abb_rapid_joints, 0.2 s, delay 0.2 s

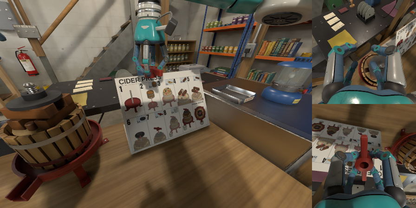R joints 79 34 -58 86 83 -101 3, 494 -110 1024, 0 0 -100, 47 88 0, 32, tips 0 -23 123, 23 0 123, 0 22 122, -22 0 122. L joints 48 75 -38 123 62 -52 169, 521 251 1096, 70 -39 -60, 1 -83 56, 49, tips 0 31 123, 32 0 123, 0 -31 123, -32 0 123. Torso joints 481. Base. Head -17 30. Camera 163 -27 1100, 83 -25 -50, -29 -96 0
T_ROB_R: MoveAbsJ [78.7,34.0,-58.3,85.8,82.8,-100.8,2.7], vmax, fine, tool0;
T_ROB_R: g_MoveTo 32.1;
T_ROB_R: Set_thumb [0.0,-23.0,122.6];
T_ROB_R: Set_index [23.5,0.0,122.7];
T_ROB_R: Set_middle [0.0,22.4,122.4];
T_ROB_R: Set_ring [-22.2,0.0,122.4];
T_ROB_L: MoveAbsJ [48.4,75.1,-37.8,123.2,62.3,-52.3,168.5], vmax, fine, tool0;
T_ROB_L: g_MoveTo 48.8;
T_ROB_L: Set_thumb [0.0,31.0,122.7];
T_ROB_L: Set_index [31.9,0.0,123.4];
T_ROB_L: Set_middle [0.0,-31.2,123.2];
T_ROB_L: Set_ring [-31.8,0.0,123.0];
Set_torso [481.3];
Set_base [0.0,0.0,0.0];
Set_head [-17.1,30.0];

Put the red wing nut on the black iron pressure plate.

T_ROB_R: MoveAbsJ [87.0,25.9,-57.9,73.4,84.6,-103.1,-5.2], vmax, fine, tool0;
T_ROB_R: g_MoveTo 17.4;
T_ROB_R: Set_thumb [0.0,0.8,108.8];
T_ROB_R: Set_index [-9.5,3.0,101.7];
T_ROB_R: Set_middle [0.0,-10.4,102.5];
T_ROB_R: Set_ring [9.8,3.0,102.4];
T_ROB_L: MoveAbsJ [48.5,75.1,-37.8,123.2,62.4,-52.4,168.6], vmax, fine, tool0;
T_ROB_L: g_MoveTo 48.5;
T_ROB_L: Set_index [32.2,0.0,123.1];
T_ROB_L: Set_middle [0.0,-31.7,123.4];
T_ROB_L: Set_ring [-32.0,0.0,123.0];
Set_torso [480.5];
Set_head [-17.0,30.0];
